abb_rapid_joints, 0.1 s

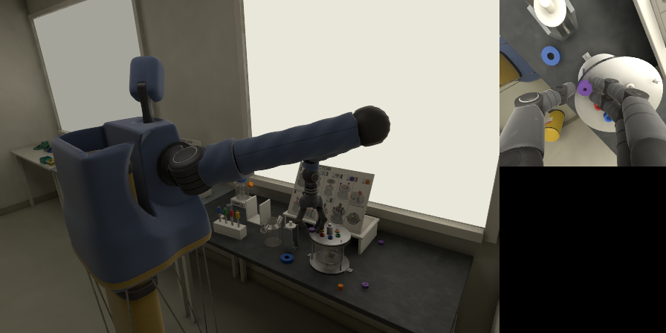R joints 112 49 -130 123 -64 0 -168, 615 -306 184, 0 0 -100, 84 -54 0, 25, tips 0 -24 176, 15 23 178, -15 23 178. Torso joints 807. Base. Camera -448 -1109 954, 63 71 -33, 73 -68 -6
MoveAbsJ [112.2,49.2,-130.0,123.2,-63.6,-0.3,-168.1], vmax, fine, tool0;
g_MoveTo 25.2;
Set_thumb [0.0,-24.4,176.2];
Set_index [15.2,23.4,177.9];
Set_middle [-15.2,23.2,178.5];
Set_torso [806.8];
Set_base [0.0,0.0,0.0];

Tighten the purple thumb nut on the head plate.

MoveAbsJ [112.2,49.2,-130.0,123.2,-63.6,-0.3,-168.0], vmax, fine, tool0;
g_MoveTo 16.0;
Set_thumb [0.0,-21.0,176.2];
Set_index [15.2,18.9,177.9];
Set_middle [-15.2,17.7,177.5];
Set_base [-0.1,0.1,0.0];
